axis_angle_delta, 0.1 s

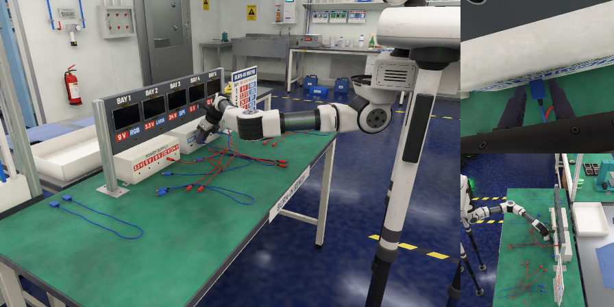R 933 -120 50, 51 -4 -86, -8 -100 1, 34. Base. Camera 165 1074 587, 42 -82 -39, -89 -46 -1

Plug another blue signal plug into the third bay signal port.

position: -1.6 0.4 1.8; rotation: -0.01 0.01 1.00 0.5
base: 0.0 0.0 0.0
